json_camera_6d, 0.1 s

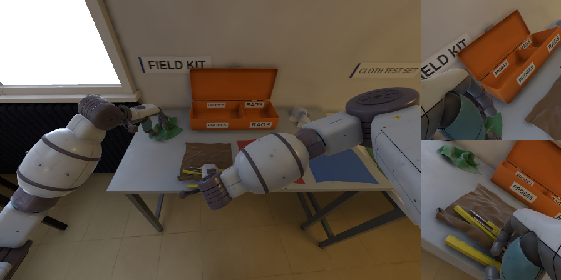R -8 201 672, -1 66 75, 0 -75 66, 9, tips 24 37 133, 26 79 135, 9 55 93. L -229 -50 675, 11 52 84, -41 80 -44, 29, tips 21 -33 153, 30 -83 155, 6 -83 155. Base. Head 0 45. Camera 1446, 0 -71 -71
{"right": {"position": [-0.008, 0.201, 0.672], "rotation": [-1.000, -0.001, -0.008, -0.004, -0.748, 0.663], "gripper": 0.009, "thumb": [0.024, 0.037, 0.133], "index": [0.026, 0.079, 0.135], "middle": [0.009, 0.055, 0.093]}, "left": {"position": [-0.229, -0.050, 0.675], "rotation": [0.905, 0.297, -0.305, -0.411, 0.798, -0.440], "gripper": 0.029, "thumb": [0.021, -0.033, 0.153], "index": [0.030, -0.083, 0.155], "middle": [0.006, -0.083, 0.155]}, "base": [0.000, 0.000, 0.000], "head": [0.001, 0.786]}

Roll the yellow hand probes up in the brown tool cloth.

{"right": {"position": [-0.019, 0.200, 0.670], "rotation": [-1.000, -0.001, -0.006, -0.004, -0.748, 0.664], "gripper": 0.010, "thumb": [0.024, 0.038, 0.134], "index": [0.026, 0.079, 0.135], "middle": [0.009, 0.055, 0.093]}, "left": {"position": [-0.229, -0.050, 0.675], "rotation": [0.905, 0.297, -0.306, -0.411, 0.798, -0.440], "gripper": 0.029, "thumb": [0.021, -0.034, 0.153], "index": [0.030, -0.082, 0.155], "middle": [0.006, -0.082, 0.155]}, "base": [0.000, 0.000, 0.000], "head": [0.001, 0.786]}
